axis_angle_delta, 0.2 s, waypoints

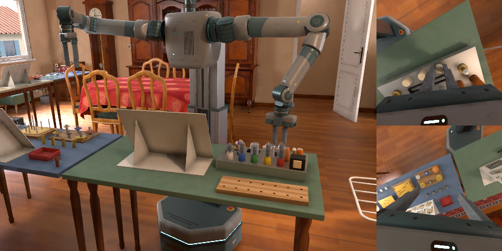R 519 -459 1237, 0 0 -100, 26 97 0, 128. L 195 589 862, 0 0 -100, 4 100 0, 27. Base. Camera 1523 1028 1394, -78 -56 -29, -58 81 -2

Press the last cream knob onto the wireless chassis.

right position: 0.0 -0.1 0.0; rotation: 0.97 -0.26 0.01 0.1
left position: 0.0 -0.1 0.1; rotation: -0.02 0.97 0.26 0.1; gripper: 3.8
base: 0.0 0.0 0.0
